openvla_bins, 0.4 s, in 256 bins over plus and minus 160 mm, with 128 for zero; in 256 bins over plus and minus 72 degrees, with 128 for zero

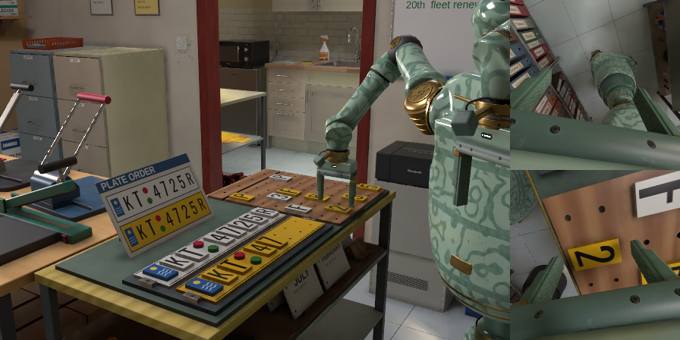R 244 87 1704, 0 96 27, -83 -15 53, 91. L 323 55 770, 1 96 28, -38 -26 89, 110. Base. Camera 629, -1 -96 -28

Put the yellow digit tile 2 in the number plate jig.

138 134 138 128 128 128 211 128 128 128 128 128 128 255 128 128 128
